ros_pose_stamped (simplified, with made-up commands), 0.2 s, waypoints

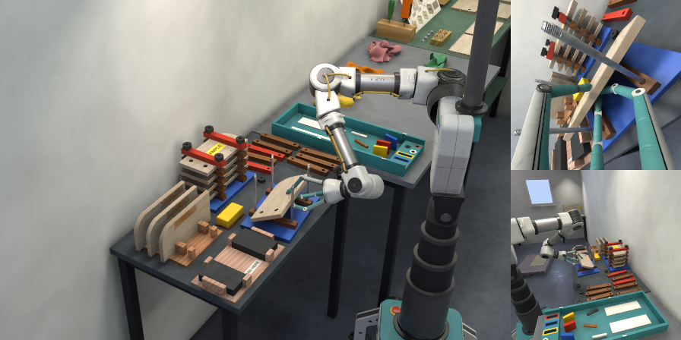R 500 -28 83, 88 -20 -43, -41 12 -90, 8, tips 0 -14 194, 3 8 194, -3 8 194. Base. Camera 250 1748 1437, 17 -80 -57, -98 -20 0
pose: {position: {x: 0.4998, y: -0.0276, z: 0.0835}, orientation: {x: -0.518, y: 0.667, z: -0.416, w: 0.338}}
gripper: {position: 0.0079}
thumb: {thumb_x: 0.0000, thumb_y: -0.0142, thumb_z: 0.1940}
index: {index_x: 0.0032, index_y: 0.0077, index_z: 0.1943}
middle: {middle_x: -0.0034, middle_y: 0.0078, middle_z: 0.1940}
base: {forward: 0.0000, left: 0.0000, turn_left: 0.000}

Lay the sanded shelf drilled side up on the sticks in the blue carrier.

pose: {position: {x: 0.4980, y: -0.0275, z: 0.0746}, orientation: {x: -0.520, y: 0.669, z: -0.412, w: 0.335}}
gripper: {position: 0.0352}
thumb: {thumb_x: 0.0000, thumb_y: 0.0118, thumb_z: 0.1845}
index: {index_x: -0.0238, index_y: -0.0138, index_z: 0.1763}
middle: {middle_x: 0.0236, middle_y: -0.0137, middle_z: 0.1769}
